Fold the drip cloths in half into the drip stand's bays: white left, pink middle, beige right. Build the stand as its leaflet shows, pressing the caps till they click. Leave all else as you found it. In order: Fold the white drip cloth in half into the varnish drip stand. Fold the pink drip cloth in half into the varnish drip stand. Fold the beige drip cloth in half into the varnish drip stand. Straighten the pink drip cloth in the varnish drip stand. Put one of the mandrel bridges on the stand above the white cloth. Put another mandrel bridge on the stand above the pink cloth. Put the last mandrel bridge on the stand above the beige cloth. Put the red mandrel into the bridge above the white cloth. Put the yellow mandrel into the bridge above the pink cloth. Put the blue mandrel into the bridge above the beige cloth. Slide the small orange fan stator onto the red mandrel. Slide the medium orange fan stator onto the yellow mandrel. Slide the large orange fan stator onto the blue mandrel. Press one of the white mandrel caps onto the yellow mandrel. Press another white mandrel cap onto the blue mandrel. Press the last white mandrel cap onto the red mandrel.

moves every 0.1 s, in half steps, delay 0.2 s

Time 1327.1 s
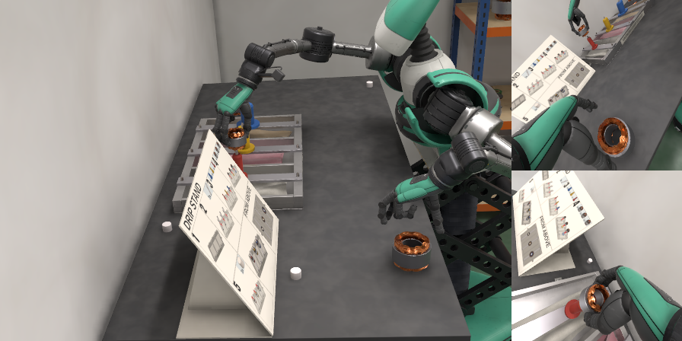C527 R473666622499600500420499439047t516517624i524580626m507579625r490543556l478542551e534633711 L570682533500600500588500453096t515512623i524396625m506394625r490459566l478461560e652675554

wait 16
Rt504537488
hold
hold
R500500502
R500502502500500502500
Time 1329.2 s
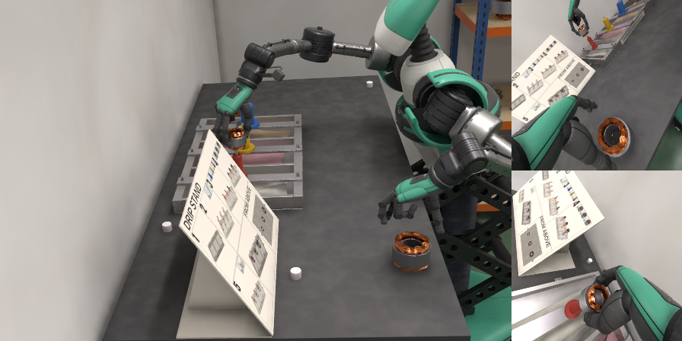C527 R473666622499600500420499439047t516517624i524580626m507579625r490543556l478542551e534633711 L570682533500600500588500453096t515512623i524396625m506394625r490459566l478461560e652675554

R500502502501500504500
R500502502
R500500502500500502500
hold
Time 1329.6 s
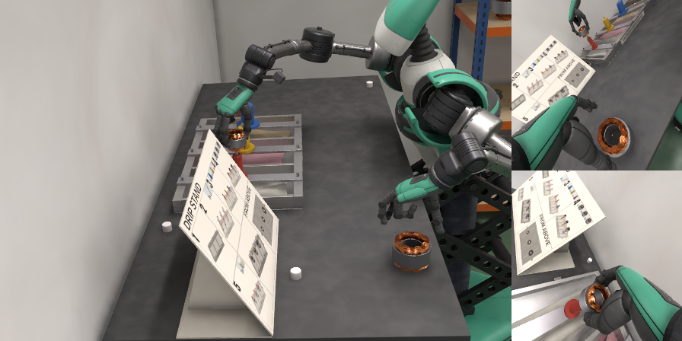C527 R473668622498600500421498439047t516517624i524580626m507579625r490543556l478542551e534633711 L570682533500600500588500453096t515512623i524396625m506394625r490459566l478461560e652675554

R502500500
R502504500
R502508501
R500508502
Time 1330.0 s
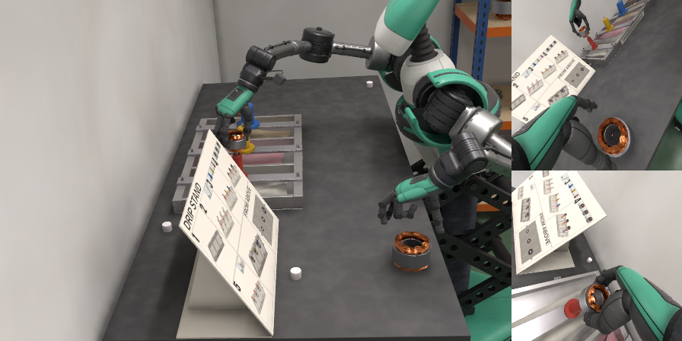C527 R473668622497600501421498439047t516517624i524580626m507579625r490543556l478542551e534633712 L570682533500600500588500453096t515512623i524396625m506394625r490459566l478461560e652675554

R500508500
R502508500
R502506500
R500504502
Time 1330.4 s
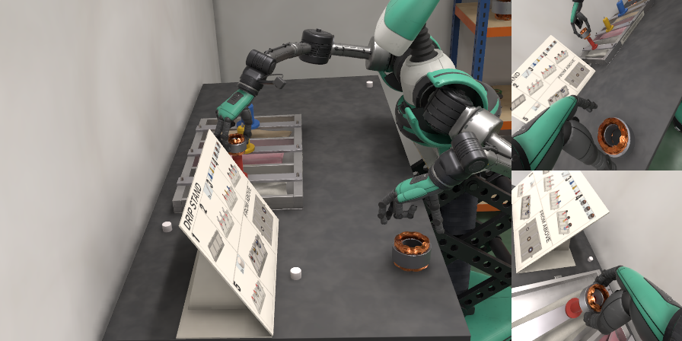C527 R473671622497600500421498439047t516517624i524580626m507579625r490543556l478542551e534635712 L570682533500600500588500453096t515512623i524396625m506394625r490459566l478461560e652675554

R500504502e500498502
R502506501e501496504
R502506500
R502508500
